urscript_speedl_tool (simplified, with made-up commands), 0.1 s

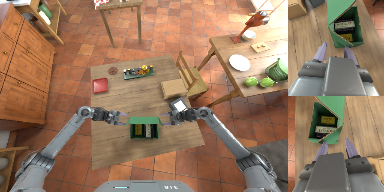R 150 804 125, -69 72 -1, -20 -18 96, 58. L -144 804 125, 69 72 -2, -21 18 -96, 58. Base. Head 0 69. Camera 986, 0 93 36, 100 0 0

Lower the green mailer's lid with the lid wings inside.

right: speedl(in_tool([0.064, -0.012, 0.056, 0.00, 0.00, 0.00]), a=5)
right: rq_move(99)
left: speedl(in_tool([0.066, 0.016, 0.060, 0.00, 0.00, 0.00]), a=5)
left: rq_move(98)
set_base([0.000, 0.000, 0.00])
set_head([0.00, 0.00])
